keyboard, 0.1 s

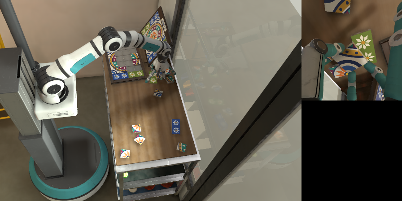R 182 1456 1169, -1 100 4, -38 -4 92, 53, tips 0 -35 147, 106 -34 136, 21 28 147, -20 28 147, -100 -32 139. Base. Camera 1539, 7 83 55, 100 -9 0

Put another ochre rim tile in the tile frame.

> a12 w8 e9 x15
